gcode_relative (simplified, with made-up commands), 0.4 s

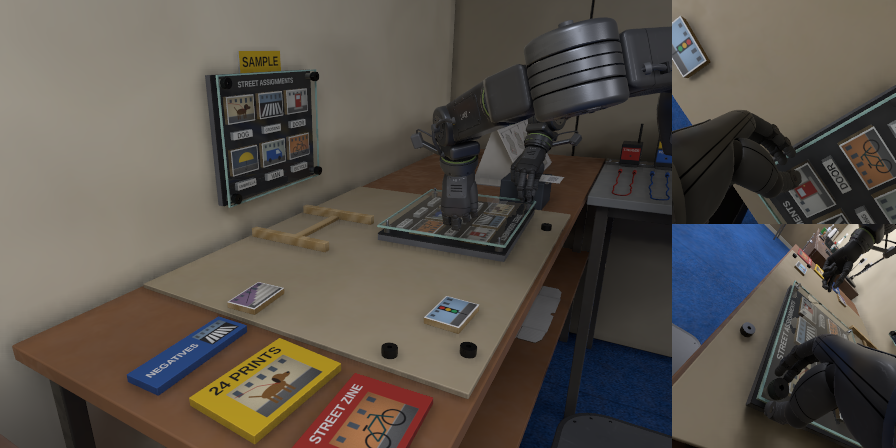R 360 -135 61, 0 -1 -100, 17 99 -1, 30, tips 11 19 104, 20 60 105, 5 62 105, -8 35 49, -19 34 45. L 429 207 100, 13 -78 -61, 15 -59 79, 14, tips 13 -26 104, 20 -52 105, 6 -53 106, -8 -34 55, -18 -33 50. Base. Camera 133 1096 394, 51 -79 -32, -84 -54 -2

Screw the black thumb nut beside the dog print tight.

T1 G91 G1 X0.6 Y0.7 Z1.0 A0.1 B-0.1 C38.8 S31.6
T1 M100 (little) -0.5 0.3 0.0
